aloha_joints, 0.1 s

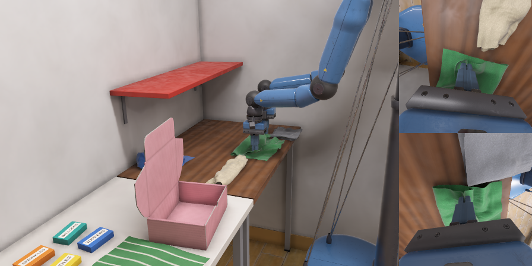R joints -10 11 71 0 -82 -80, 486 -143 52, -1 0 -100, -100 0 1, 2. L joints -17 10 72 0 -82 -73, 467 95 48, -1 0 -100, 100 0 -1, 2. Torso joints 841. Base. Camera -3 1627 642, 41 -86 -31, -91 -42 -5
[-0.301, 0.173, 1.251, 0.003, -1.437, -1.274, 0.02, -0.176, 0.188, 1.243, 0.000, -1.436, -1.396, 0.03, 0.841, 0.000, 0.000, 0.000]

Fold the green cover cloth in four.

[-0.295, 0.177, 1.280, 0.009, -1.491, -1.280, 0.00, -0.175, 0.186, 1.284, 0.005, -1.498, -1.392, 0.01, 0.841, 0.000, 0.000, 0.000]
